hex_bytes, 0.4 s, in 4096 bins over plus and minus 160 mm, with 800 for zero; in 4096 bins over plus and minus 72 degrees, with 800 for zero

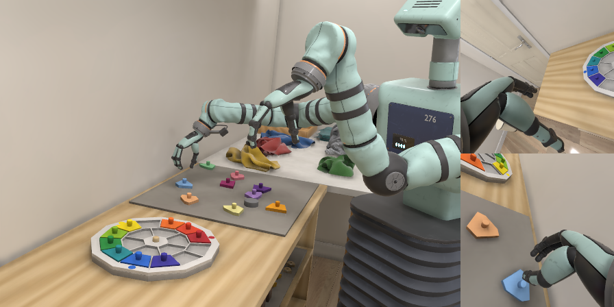R -113 416 1463, 0 100 1, -89 0 -45, 26, tips 12 20 104, 20 59 105, 6 59 105. L 94 177 839, 0 100 0, 87 0 50, 81, tips 13 10 103, 18 -89 104, 3 -89 105. Base. Camera 504, 2 24 97, 100 -8 0

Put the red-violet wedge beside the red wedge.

81F29F8817FA7FB4DFACE800800800800800800800800800800800800800800800000800800800800800800800800800802804800
